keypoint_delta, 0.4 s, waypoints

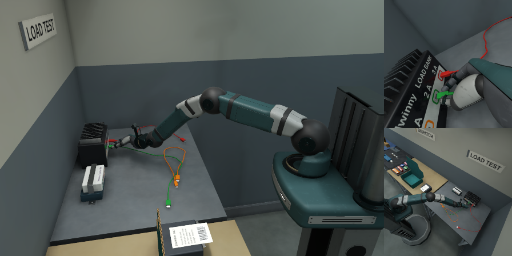R -369 652 1182, -94 31 -15, -8 24 97, 0, tips 10 37 124, 18 57 126, 6 45 62. Base. Camera 705, 0 43 90, 100 0 0

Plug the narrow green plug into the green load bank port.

R497499499501500499500500499t507523491i502477489m500501500 B500500500
